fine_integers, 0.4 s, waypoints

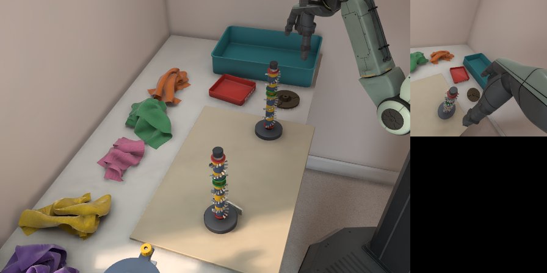R 139 -457 351, 17 -8 -98, -33 -94 2, 84, tips 20 -14 147, 20 126 148, 8 53 89, -13 49 80. Camera 879 333 960, -34 -65 -68, -86 50 -5
13857,-45718,35116,30381,-5093,2841,8402,1961,-1379,14705,1977,12596,14805,814,5270,8950,-1317,4858,8004

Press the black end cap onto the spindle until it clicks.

11073,-44886,37174,30412,-5097,2774,8301,1946,-1275,14720,1992,12535,14843,815,5248,8912,-1315,4859,8018
